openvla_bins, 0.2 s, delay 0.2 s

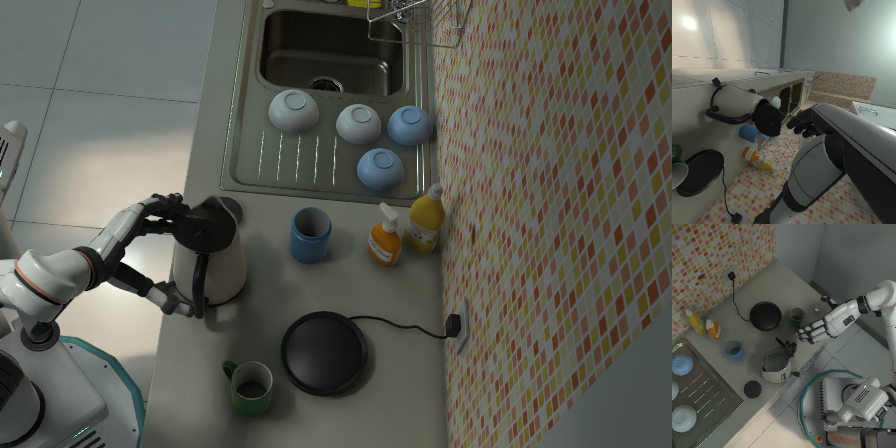R -262 69 1396, 75 27 60, -24 -74 63, 136, tips 21 -26 169, 30 159 171, 6 159 172, -18 160 166, -40 157 139. Camera 1599, 10 -55 -83

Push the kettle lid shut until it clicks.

127 136 140 128 128 128 255 128 128 128 128 128 128 128 128 128 128 128 128 128 128 128
